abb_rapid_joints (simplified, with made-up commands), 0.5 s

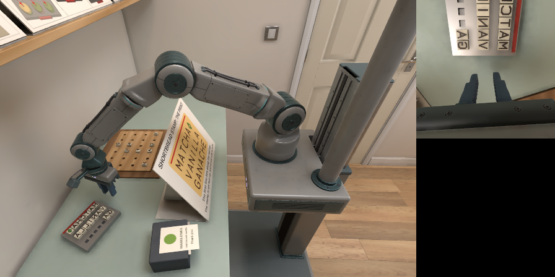R joints -17 57 -5 74 5 49 117, 673 153 65, 1 0 -100, 96 -28 1, 26. Torso joints 614. Base. Camera 265 620 710, 6 -77 -64, -100 -5 -3
MoveAbsJ [-16.8,57.4,-4.9,73.5,5.4,48.9,116.9], v10, fine, tool0;
g_MoveTo 25.8;
Set_torso [614.4];
Set_base [0.0,0.0,0.0];

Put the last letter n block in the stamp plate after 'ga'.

MoveAbsJ [-2.6,56.8,-3.6,73.7,3.6,49.1,97.1], v300, fine, tool0;
Set_base [0.2,0.0,0.0];
